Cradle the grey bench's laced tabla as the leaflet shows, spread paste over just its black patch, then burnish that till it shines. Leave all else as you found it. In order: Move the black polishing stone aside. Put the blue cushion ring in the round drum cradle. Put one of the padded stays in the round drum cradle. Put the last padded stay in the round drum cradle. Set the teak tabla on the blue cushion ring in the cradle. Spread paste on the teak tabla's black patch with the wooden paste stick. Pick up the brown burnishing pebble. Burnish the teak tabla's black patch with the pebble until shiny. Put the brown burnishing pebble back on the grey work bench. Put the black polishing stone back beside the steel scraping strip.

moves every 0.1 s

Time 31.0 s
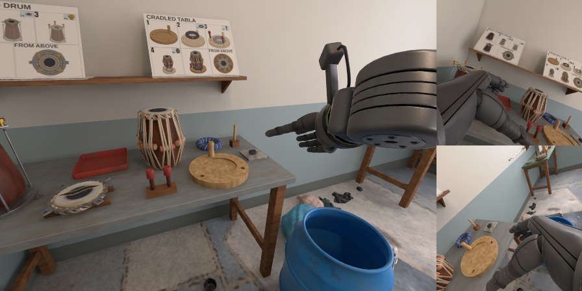C522 R533529338442546567580522555081t513490603i518589604m503590605r489590602l476588586e604513257 L420527289550531581575532442081t513510603i518411604m503411605r489410602l476412586e377571198 E469523

R501500499 L501500499
E509510
E528533
E551560
E563575
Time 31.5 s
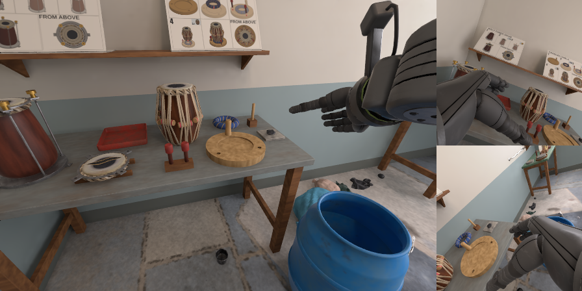C531 R547526333451546574587522545081t513490603i518589604m503590605r489590602l476588586e607510245 L428524299560531574567531433081t513510603i518411604m503411605r489410602l476412586e374568215 E477532

E557567
hold
hold
hold
hold
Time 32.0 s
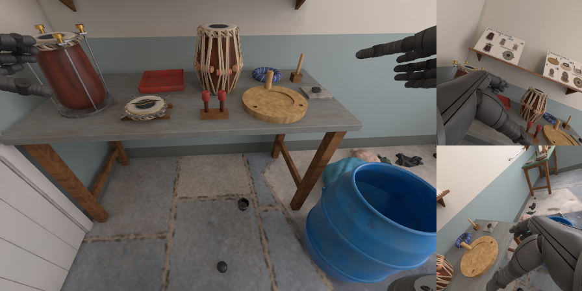C542 R563522326463546581593522530081t513490603i518589604m503590605r489590602l476588586e608506229 L440520312571531563555531423081t513510603i518411604m503411605r489410602l476412586e373564237 E486543

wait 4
R500502499 L500502499
R500505499e499505502 L500505499e500506501
R500510499e499509502 L500509499e500511501
R501514499e499514501 L501514499e501516502
R501517499e500517501 L501517499e501519502
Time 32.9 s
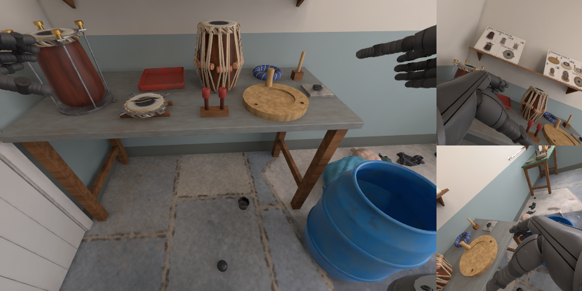C542 R563522326463546581593522530081t513490603i518589604m503590605r489590602l476588586e608506229 L440520312571531563555532423081t513510603i518411604m503411605r489410602l476412586e373564237 E486543

R501521499e500521501 L501522499e500523501
R501525499e500524502 L500525499e500526500
R500529499e500525502 L500529499e500528498
R500531499e501526502 L500530499e500529497
R500530499e500526502 L500529499e500528498
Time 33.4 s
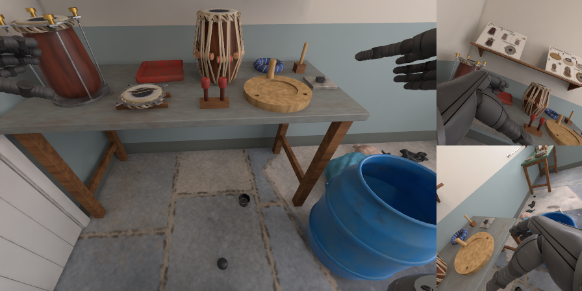C542 R563523326463546581593522530081t513490603i518589604m503590605r489590602l476588586e608506230 L440521312571531563555531423081t513510603i518411604m503411605r489410602l476412586e373565237 E486543

R501528499e500526502 L501528499e500528499
R501526499e500525501 L501526499e500527500
R501526499e500524501 L501526499e500526500
R500524499e499524501 L500524499e500525501
R500526499e499525502 L500526499e500527500
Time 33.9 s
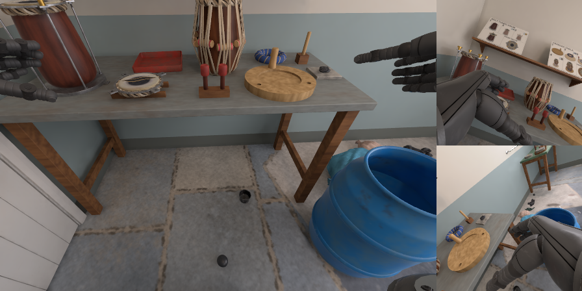C542 R563524326463546581593522530081t513490603i518589604m503590605r489590602l476588586e608506230 L440522312571531563555532423081t513510603i518411604m503411605r489410602l476412586e373565236 E486543

R500527499e500526502 L500527499e500528500
R501527499e500526501 L500526499e500528501
R501527499e500526501 L501526499e500527501
R501525499e499525501 L501525499e500527502
R500525499e499525501 L501525499e500527501
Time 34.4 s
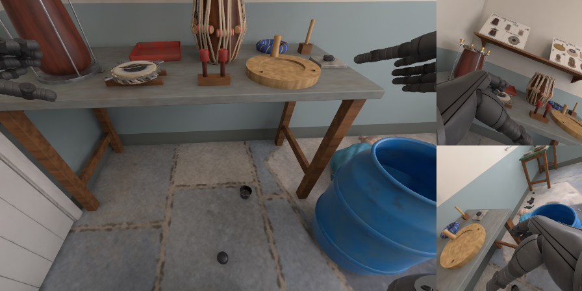C542 R563524326463546581593522530081t513490603i518589604m503590605r489590602l476588586e608507230 L440522312571531563555532423081t513510603i518411604m503411605r489410602l476412586e373566236 E486543

R500526499e500525502 L500526499e500527501
R500526499e500525502 L500526499e500527500
R501526499e500525501 L500526499e500527500
R501525499e499525501 L500525499e500526501
R501526499e500526501 L500526499e500527500
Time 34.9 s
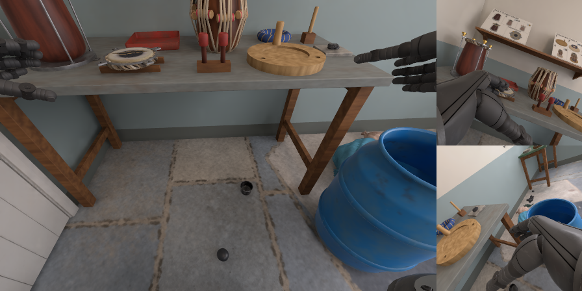C542 R563524326463546581593522530081t513490603i518589604m503590605r489590602l476588586e608506230 L440522312571531563555531423081t513510603i518411604m503411605r489410602l476412586e373565236 E486543

R500526499e500525502 L500526499e500527501
R500526499e500525502 L501526499e500526501
R500525499e499524501 L501525499e500526501
R500526499e500525501 L501526500e500526500
R501526499e500525501 L500525500e500526501
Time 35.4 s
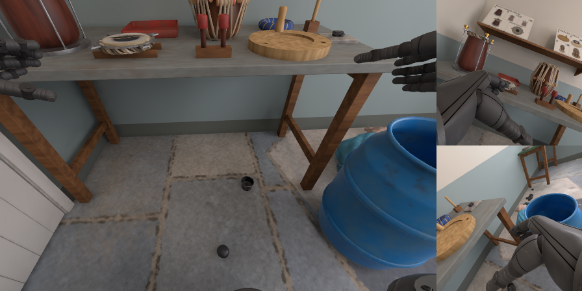C542 R563524326463546581593522530081t513490603i518589604m503590605r489590602l476588586e608506230 L440522312571531563555532423081t513510603i518411604m503411605r489410602l476412586e373565236 E486543

R501525499e500525501 L500525499e500526501
R501525499e500525501 L500525499e500527500
R500525499e499524501 L500525499e500526501
R500526500e499524502 L500525499e500526501
R500526500e499525502 L501525499e500526501
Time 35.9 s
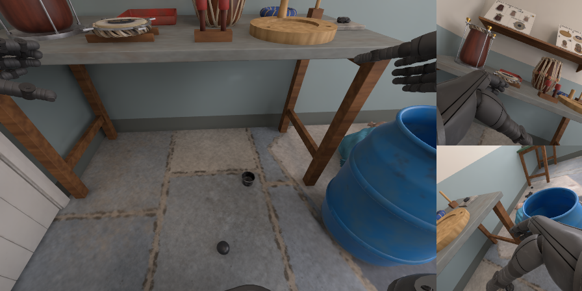C542 R563524326463546581593522530081t513490603i518589604m503590605r489590602l476588586e608506230 L440522312571531563555531423081t513510603i518411604m503411605r489410602l476412586e373565236 E486543

R500525499e500526501 L501526499e500527501
R500526499e500526501 L501527500e500527500
R501527499e500526501 L500527500e500528500
R501526500e500525501 L500525499e500527501
R501526499e500525501 L500525499e500527500
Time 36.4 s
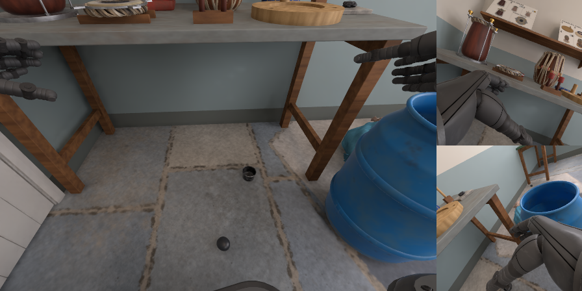C542 R563524327463546581593522530081t513490603i518589604m503590605r489590602l476588586e608506230 L440522312571531563555531423081t513510603i518411604m503411605r489410602l476412586e373565236 E486543

R500524499e499524501 L500524499e500525500
R500525499e500525501 L500526499e500526500
R500526499e499525501 L500526499e500527501
R500525499e500525501 L501525499e500527502
R500523499e499524501 L501522500e500525503
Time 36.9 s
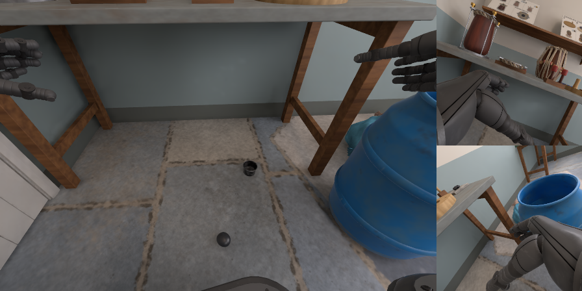C542 R563524326463546581593522530081t513490603i518589604m503590605r489590602l476588586e608507230 L440522312571531563555531423081t513510603i518411604m503411605r489410602l476412586e373566237 E486543

R501519500e499523501 L500518500e501522505
R501515500e499519501 L500515500e500518504
R501510500e499513501 L500511499e500513502
R500506499
hold
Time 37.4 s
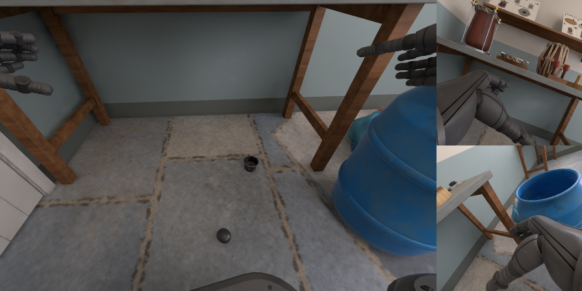C542 R563522327463546581593522530081t513490603i518589604m503590605r489590602l476588586e608506230 L440520312571531563555531423081t513510603i518411604m503411605r489410602l476412586e373564238 E486543

hold
hold
L500501500
L501504504
L502511514498501501500
L504525529496502503500
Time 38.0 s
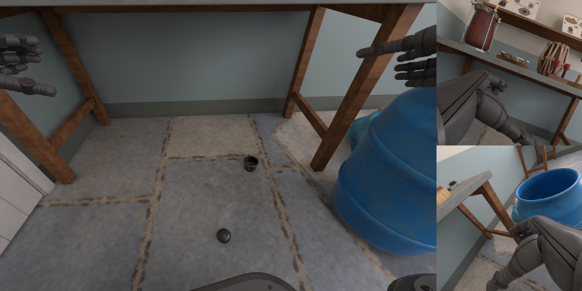C542 R563522327463546581593522530081t513490603i518589604m503590605r489590602l476588586e608506230 L440521314571532563555531422081t513510603i518411604m503411605r489410602l476412586e373565239 E486543

L508543545493504505500e510518522
L516565558491506509500e515526529
L527589565490508513500e521533533
L542615565489510518500e528539537
L558638555489514524500e534544536
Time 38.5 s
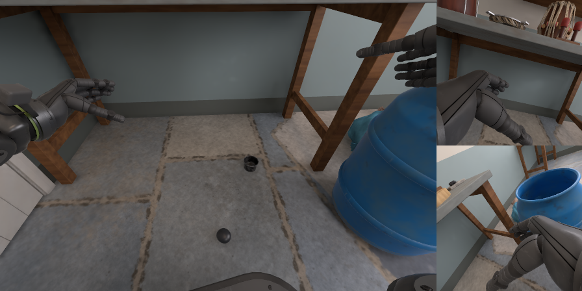C542 R563522327463546581593522530081t513490603i518589604m503590605r489590602l476588586e608506230 L446546335571546553545528415081t513510603i518411604m503410605r489410602l476412586e380576251 E486543

L573656537489518529500e540545535
L584665513491524533500e545546530
L589664487495528535500e547543525
L587654465499532535500e547540519
L580636449502534532500e545535514
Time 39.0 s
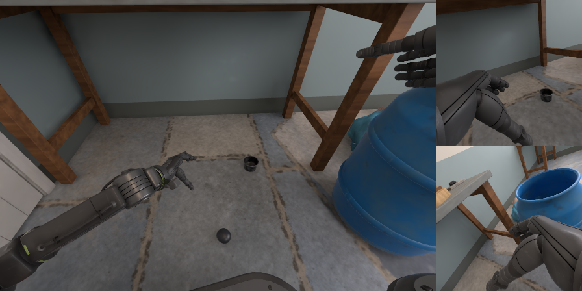C542 R563522326463546581593522530081t513490603i518589604m503590605r489590602l476588586e607506230 L482620342552583522497527404081t513510603i518411604m503410605r489410602l476412586e399595264 E486543

L568614443503533528500e540529510
L553589445504530523500e534522507
L538563455504524517500e525515505
L522537471503515510500e515508503
L510518485e507504502
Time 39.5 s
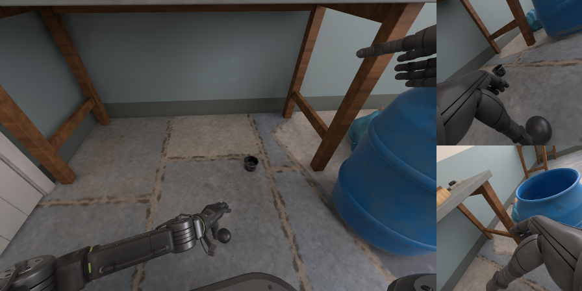C542 R563522326463546581593522530081t513490603i518589604m503590605r489590602l476588586e607506230 L503657321529595510452523416081t513510603i518411604m503410605r489410602l476412586e412605267 E486543

L504505494500503501500e502501501
L501501498e501500501
hold
hold
L500508500500502502500t500497501i500503501m500503500r500503500l500502501
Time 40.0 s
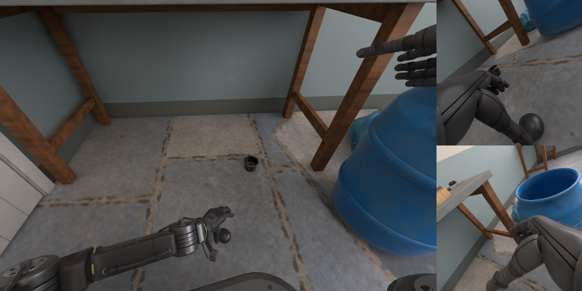C542 R563522327463546581593522530081t513490603i518589604m503590605r489590602l476588586e607506230 L504659320528596509449523417081t513510603i518411604m503410605r489410602l476412586e413605267 E486543

L501516500500503503500t500495501i500505501m500505500r500505500l500503502
L502526500499506505500m500505500r500505500
L503531499498507505500t500495500i500505500m500505500r500505500l500504502
L502531499t500495500i500505500m500505500r500505500
L501527499499503503500t500495500i500505500m500505500r500505500
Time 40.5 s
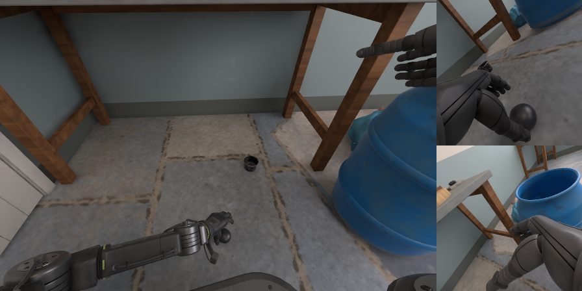C542 R563522326463546581593522530081t513490603i518589604m503590605r489590602l476588586e607506230 L504668320523597506443519420075t513504604i518418605m503417605r490416602l476416588e417606269 E486543

L500522500i500501500m500501500l500503501
L500518500t500490501i500504501m500503500r500502500
L500512499t500499500i500501500m500502500l500503501
Lm500502500l501502501
hold
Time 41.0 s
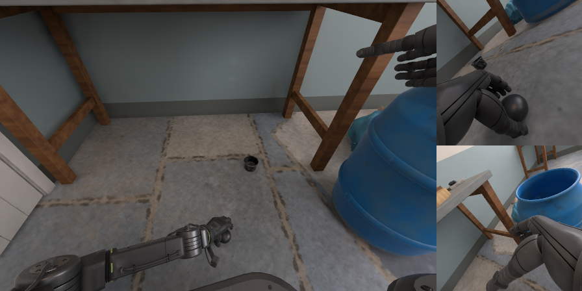C542 R563522326463546581593522530081t513490603i518589604m503590605r489590602l476588586e607506230 L505676320521598505441517421063t513498605i518422606m503421605r490421602l477421590e420608268 E486543

Li500499500
Lt500497500i500502500m500503500r500503500l500507502
Lt500495500i500505500m500505500r500505500l499509501
Lt500495500i500504500m500505500r500505500
Lt500495500i500504500m500505500r500505500l500505500
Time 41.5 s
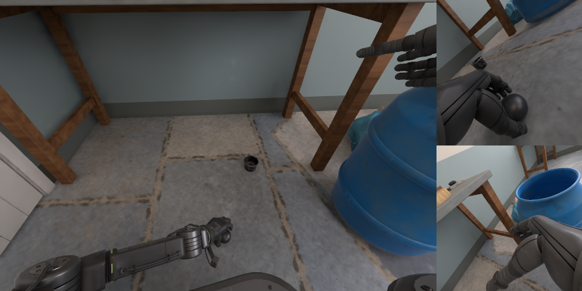C542 R563522327463546581593522530081t513490603i518589604m503590605r489590602l476588586e607506230 L505676319521598505441517421056t513495604i518426605m504426605r490425602l477430591e420608268 E486543

Lt500495500i500505500m500505500r500505500l500506500
Lm500505500r500505500l500506500
Lt500496500i500505500m500505500r500505500l500506500
Lt500496500i500505500m499500500r500505500l500506500
Lt499500500m500499500r500505500l500506500
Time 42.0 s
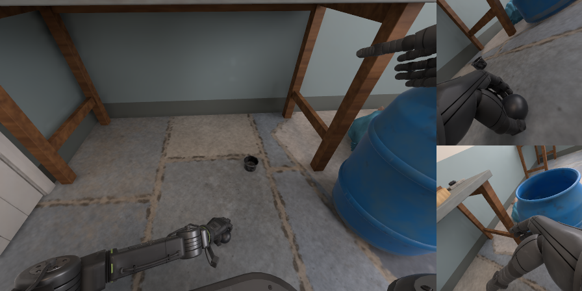C542 R563522327463546581593522530081t513490603i518589604m503590605r489590602l476588586e607506230 L505676320521598505441517421048t513491605i518431606m503429605r490433602l477439592e420608268 E486543

Lt500497500i500501500m500501500l500496500
Lt500489499i500505499m500504499
Lt501482498i500508499m500506499
Lt501481497i500509499r500502500
Lt501481497i500510499m500507499r500503500l500501500
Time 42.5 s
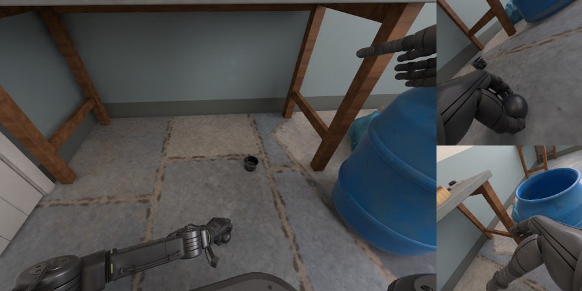C542 R563522327463546581593522530081t513490603i518589604m503590605r489590602l476588586e607506230 L505676319521598505441517421045t513489604i518432605m503430605r490434602l477434592e420608268 E486543

hold
Li499511499
Lr500503499
hold
L500498500
L500490501
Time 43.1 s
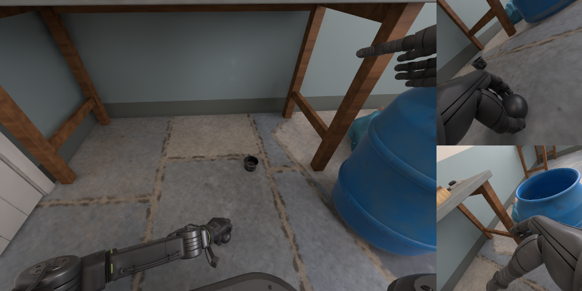C542 R563522327463546581593522530081t513490603i518589604m503590605r489590602l476588586e607506230 L505676319521598505441517421045t513489605i518432605m503430605r489435602l477435592e420608268 E486543

L498480501e491489507
L489467500t500481496m501507499l500501500e479481508
L477461500t499490498i500508499m501509499l500504500e469475505
L460468499t500496500i500504500l500506500e459473497
L446481499t500497500i500505499m500505500l500506500e455472490
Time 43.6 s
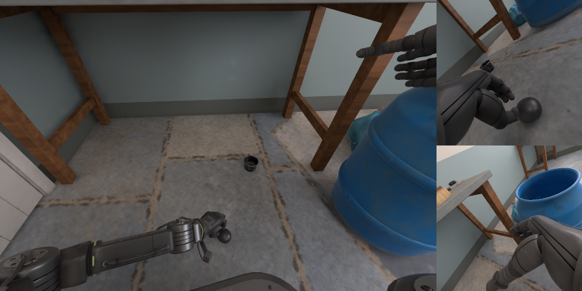C542 R563522327463546581593522530081t513490603i518589604m503590605r489590602l476588586e607506230 L498664320521598506441517421016t513471602i517444604m504440604r489438601l477439592e410601269 E486543

L446493499t499505503i500501501m499501501r500504501e460476487
L465497500t499504502i500501501m499502501l500505500e475484491
Lt499503502i501501501m500503501r500504501l500505500e490493497
Lt500499501i500504501m500504501r500505500l500505500
Lt500497500i500504500m500504500r500506500l500505500
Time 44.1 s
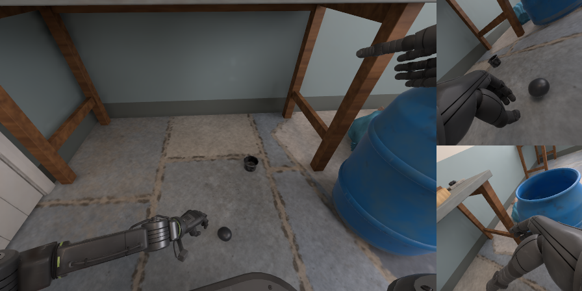C542 R563522326463546581593522530081t513490603i518589604m503590605r489590602l476588586e607506230 L484662319521598505441517421015t512474604i518447605m503444605r489442602l477446592e400595266 E486543

Lt500496500i500505500m500505500r500506500l500505500
Lt500496500i500506500m500505500r500506500l500505500
Lt500496500i500505500m500505500r500506500l500505500
Lt500496500i500506500m500505500r500506500l500505500
Lt500496500i500505500m500505500r500506500l500504500
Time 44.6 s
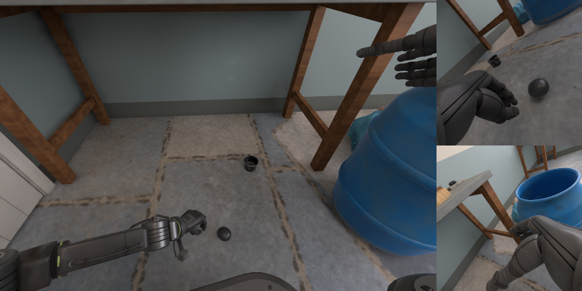C542 R563522326463546581593522530081t513490603i518589604m503590605r489590602l476588586e607506230 L484662319521598505441517421003t513468604i517455606m503451605r489452603l477454592e400594266 E486543

Lt500496500m500505500r500506500
Lt500496500m500505500
Lt501493498i500505498m500502499
Lt501490497i500505498m500502499
Lt501495498i500502499
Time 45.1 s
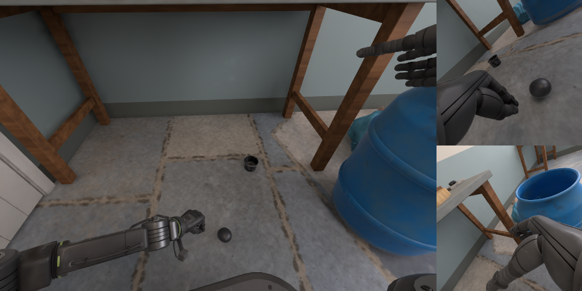C542 R563522326463546581593522530081t513490603i518589604m503590605r489590602l476588586e607506230 L484662319521598505441517421000t512465605i518459605m503457605r489458603l477456592e400594266 E486543

Li499502500
hold
Lt501494498
Lt501495499i500503499
hold
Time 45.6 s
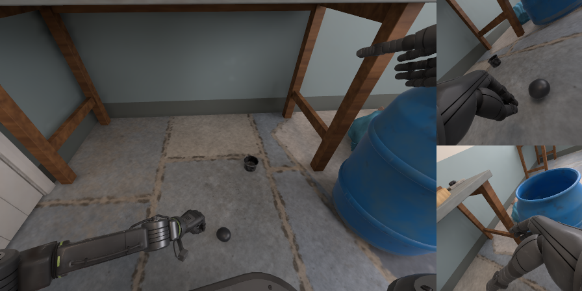C542 R563522326463546581593522530081t513490603i518589604m503590605r489590602l476588586e607506230 L484662319521598505441517421000t512465604i517457606m503457605r489458603l477456592e400595266 E486543

Lt501496499
hold
hold
hold
hold
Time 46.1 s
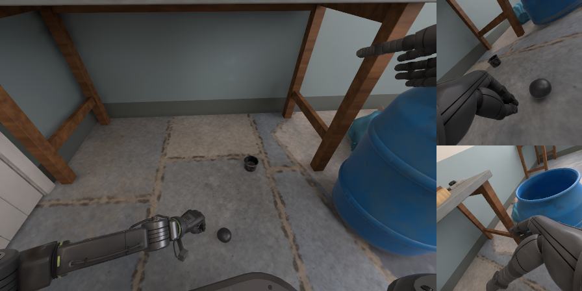C542 R563522326463546581593522530081t513490603i518589604m503590605r489590602l476588586e607506230 L484662319521598505441517421000t512464604i518457606m503457605r489458603l477456592e400595266 E486543

hold
hold
hold
hold
hold
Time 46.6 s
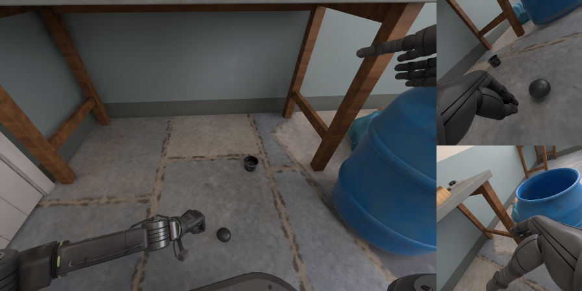C542 R563522326463546581593522530081t513490603i518589604m503590605r489590602l476588586e607506230 L484662319521598505441517421000t512464604i518457606m503457605r489458603l477456592e400595266 E486543

hold
hold
hold
hold
hold
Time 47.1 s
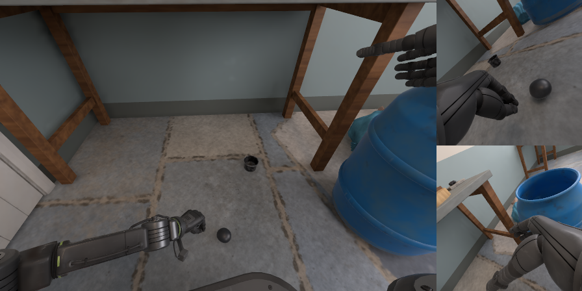C542 R563522326463546581593522530081t513490603i518589604m503590605r489590602l476588586e607506230 L484662319521598505441517421000t512464604i518457606m503457605r489458603l477456592e400595266 E486543

hold
hold
hold
hold
hold
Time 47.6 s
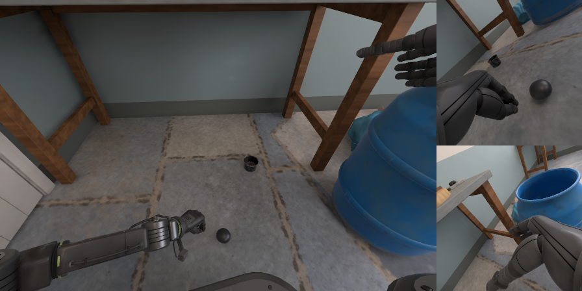C542 R563522326463546581593522530081t513490603i518589604m503590605r489590602l476588586e607506230 L484662319521598505441517421000t512464604i518457606m503457605r489458603l477456592e400595266 E486543

hold
hold
Li500503499
Lt501498499i500502499m500499500r500499500l500499500
Lt500510501i501489502m500488502r499488502l498489502
Lt500529502i502471502m499472503r499472502l497473501
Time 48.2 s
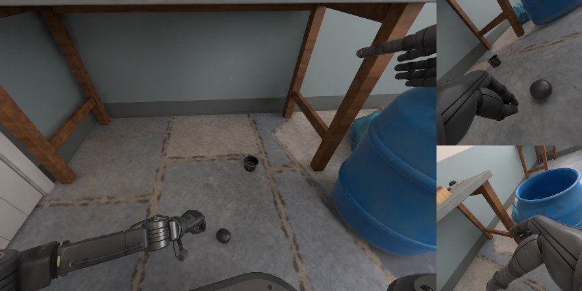C542 R563522326463546581593522530081t513490603i518589604m503590605r489590602l476588586e607506230 L484662319521598505441517421000t512465604i518456606m503455605r489455603l476454592e400595266 E486543

Lt501538501i500462500m500464501r500463500l500466498
Lt501531499i499471498l502473496
Li498484497m501485498l503487496
Lm501494498r501494498l501494497
Ll500496498
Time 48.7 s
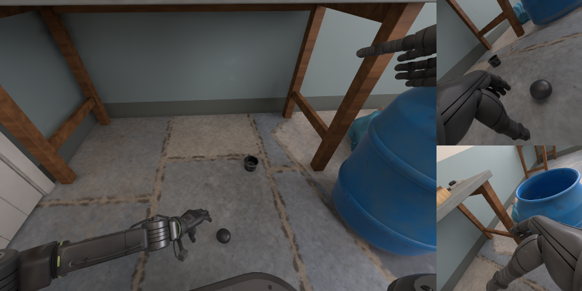C542 R563522326463546581593522530081t513490603i518589604m503590605r489590602l476588586e607506230 L484662319521598505441517421071t513502605i518419606m503419606r489419603l477421590e400595266 E486543

L502500500
L509501500m500499500r500499500
L516502500
L523503500
L526503500
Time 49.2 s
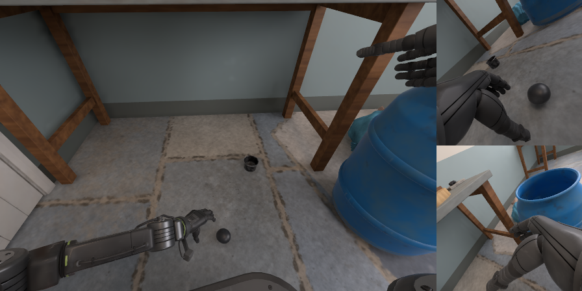C542 R563522326463546581593522530081t513490603i518589604m503590605r489590602l476588586e607506230 L489663320521598505441517421074t513504605i518417605m504417605r490417602l477419589e403597267 E486543

L528504501499500501500
L528504501
L529505501
L527507501i500501500m500501500r500501500l500498499
L523510501500500500500t500499500l500499499
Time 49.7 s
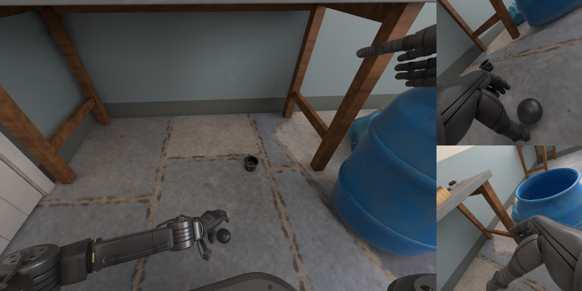C542 R563522326463546581593522530081t513490603i518589604m503590605r489590602l476588586e607506230 L500665320521598504441516421074t513504605i518417605m504417605r490417602l477419589e413601271 E486543

L517514500
L510518500
L504521500r500502500l499499500e511507499
L501520500t500494501i500504501m500502500e509506498
L500519499t500498500i500502500r500502500
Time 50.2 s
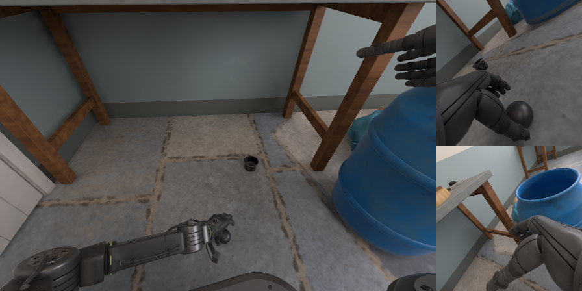C542 R563522326463546581593522530081t513490603i518589604m503590605r489590602l476588586e607506230 L505672320520598503441515421072t513503605i518418605m504418605r490418602l477420590e419605271 E486543

L500517499t500493501i500504501
L500514500t500502500i500498500
L499509500i500499500
L499504500
Lt500501499
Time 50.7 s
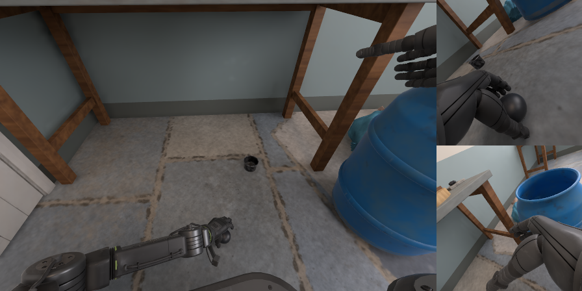C542 R563522326463546581593522530081t513490603i518589604m503590605r489590602l476588586e607506230 L505678320520598504441515421068t513501605i518420606m504420605r490420602l476419590e422608269 E486543

hold
Lt500499500i500502500m500504500r500504500l500503501
Lt500496500i500503500m500505500r500505500l500504502
Lt500495500i500503500r500505500
Lt500496500i500503500m500505500r500505500l500505501
Lt499496500i500503500m500505500r500505500l500507501
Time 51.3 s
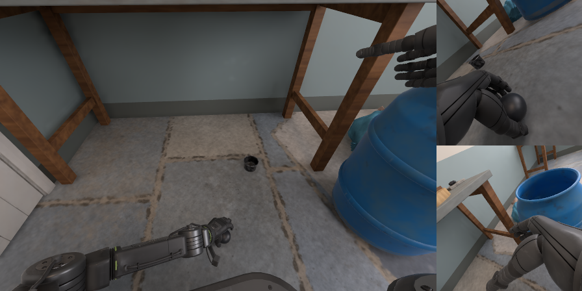C542 R563522326463546581593522530081t513490603i518589604m503590605r489590602l476588586e607506230 L505679320520598504441515421060t513496605i518423606m504425605r490425602l477424591e422608269 E486543

Lt499496500i500503500m500505500r500505500
Li500503500m500505500r500505500l500505500
Lt500497500i500503500m500505500r500505500l500505500
Lt500501500i500503500m500505500r500505500
Li500503500m500505500r500505500l500505500
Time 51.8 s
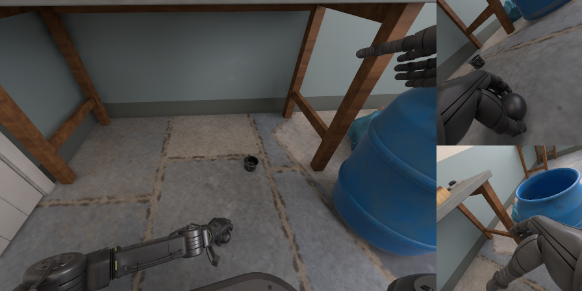C542 R563522326463546581593522530081t513490603i518589604m503590605r489590602l476588586e607506230 L505679320520598504441515421051t512493605i518428606m504432605r490433602l477433592e422608269 E486543

Li500503500m499500500r500505500l500505500
Li500504500r500505500l500505500
Li500504500r500505500l500505500
Li500504500r500505500l500505500
Li500505500r500500499l500505500
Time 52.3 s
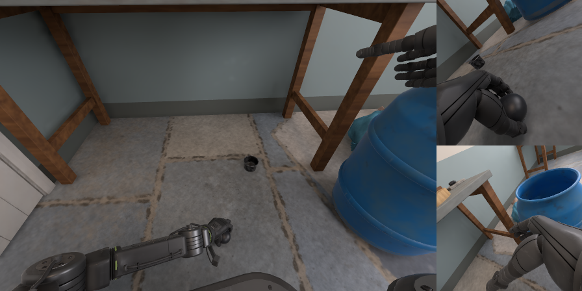C542 R563522326463546581593522530081t513490603i518589604m503590605r489590602l476588586e607506230 L505679320520598504441515421050t512495605i517433606m503432606r490439602l477441592e422608269 E486543

Li500505500r500499500l500505500
Li500503500l500506500
Lt500492500i500504499m501503499r500501500l500494500
Lt501482499i500508498m501505499r500502499
Lt502474496i500513497m501507498r500504499
